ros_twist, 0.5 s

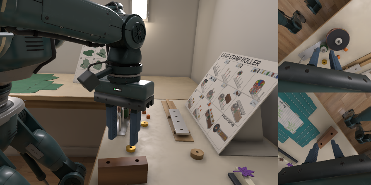R 399 -297 122, 0 0 -100, -88 47 0, 40. L 393 64 85, 1 0 -100, 79 61 0, 30. Base. Camera 410 -676 328, 5 96 -28, 100 -4 3

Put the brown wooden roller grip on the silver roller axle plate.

right_twist: {linear: {x: -0.002, y: 0.021, z: -0.045}, angular: {x: -0.01, y: 0.00, z: -1.58}}
right_gripper: {position: 0.040}
left_twist: {linear: {x: 0.011, y: 0.202, z: 0.055}, angular: {x: 0.00, y: 0.00, z: 0.00}}
left_gripper: {position: 0.030}
cmd_vel: {linear: {x: 0.000, y: 0.000}, angular: {z: 0.000}}
